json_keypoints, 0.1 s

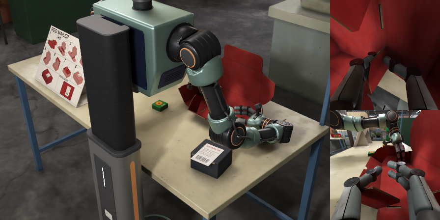R 441 -94 92, 0 100 -7, 100 1 4, 10, tips 0 -14 145, 12 13 146, -12 13 147. L 533 123 24, 22 -48 -85, 12 88 -47, 0, tips 0 4 142, 12 -8 147, -12 -10 146. Base. Camera -774 -1050 1048, 56 64 -52, 75 -66 -3
{"right": {"points": [441.1, -214.0, 100.3, 425.5, -94.4, 91.4, 455.9, -94.2, 92.8], "thumb": [0.0, -14.4, 145.2], "index": [11.5, 13.2, 146.4], "middle": [-11.5, 13.1, 146.5]}, "left": {"points": [506.8, 180.9, 125.8, 534.3, 131.9, 19.3, 531.8, 114.4, 28.6], "thumb": [0.0, 3.8, 142.2], "index": [11.5, -7.6, 147.4], "middle": [-11.5, -9.8, 146.2]}, "base": [0.0, 0.0, 0.000]}

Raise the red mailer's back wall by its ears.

{"right": {"points": [452.7, -213.6, 99.5, 436.5, -94.0, 89.7, 468.8, -93.8, 92.4], "thumb": [0.0, -15.8, 146.0], "index": [11.5, 13.9, 146.7], "middle": [-11.5, 13.7, 146.8]}, "left": {"points": [507.5, 182.0, 116.6, 532.5, 133.5, 9.3, 530.2, 115.9, 18.6], "thumb": [0.0, -17.1, 129.3], "index": [11.5, 15.5, 134.4], "middle": [-11.5, 12.3, 135.2]}, "base": [-0.1, 0.1, 0.000]}
